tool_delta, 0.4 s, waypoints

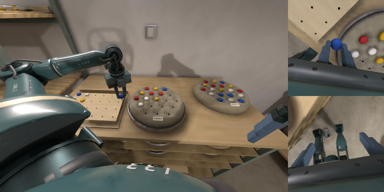R 288 202 68, 0 100 0, 80 0 -59, 110. L -120 323 393, -1 100 0, 86 1 51, 26. Base. Head 36 40. Camera 473, 0 64 77, 100 0 0

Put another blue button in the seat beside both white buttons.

L417632504499500500474
